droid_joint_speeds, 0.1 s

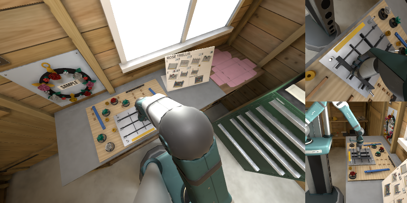R joints -94 38 110 29 -88, 57 459 870, 60 8 -80, -80 0 -60, 0, tips 15 42 124, 25 55 125, 6 55 125. Torso joints 654. Base. Head 63 63. Camera -31 230 1585, 21 41 -89, 89 -45 0

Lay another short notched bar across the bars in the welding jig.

[0.00, 0.09, -0.02, -0.07, 0.00, 1.00, 0.000, 0.000, 0.000, 0.000, 0.000, 0.000, 0.000, 0.000, 0.000, 0.000, 0.000, 0.000, 0.00, 0.00, 0.00]
